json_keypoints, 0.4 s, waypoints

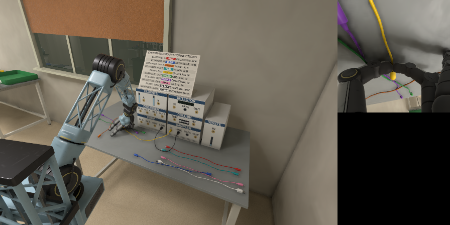R 769 32 11, 19 33 -93, -72 69 10, 0, tips 0 -15 156, 30 112 167, 0 7 157, -30 107 170. Base. Camera -340 -492 774, 88 13 -45, 16 -99 4
{"arm": {"points": [746.3, -7.0, 121.6, 776.3, 25.5, 9.6, 762.0, 39.4, 11.6], "thumb": [0.0, -14.5, 155.9], "index": [30.3, 112.2, 167.1], "middle": [0.0, 6.7, 157.5], "ring": [-30.3, 106.9, 170.1]}, "base": [0.0, 0.0, 0.000]}

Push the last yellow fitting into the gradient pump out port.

{"arm": {"points": [746.4, -6.8, 148.0, 776.9, 25.6, 36.1, 762.6, 39.5, 38.0], "thumb": [0.0, -9.4, 154.8], "index": [30.3, 103.5, 173.0], "middle": [0.0, -0.2, 155.4], "ring": [-30.3, 98.1, 175.4]}}
